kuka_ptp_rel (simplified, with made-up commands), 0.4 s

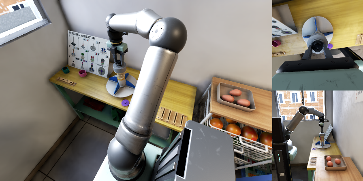R joints 104 38 67 94 -37 73 -116, 308 -444 243, 0 0 -100, -100 7 0, 38. Torso joints 426. Camera -37 80 712, 25 -58 -77, -92 -40 0

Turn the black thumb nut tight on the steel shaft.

PTP_REL {A1 1.41, A2 2.61, A3 3.99, A4 0.05, A5 -3.44, A6 1.93, A7 -19.82}
GRIP(22.2)
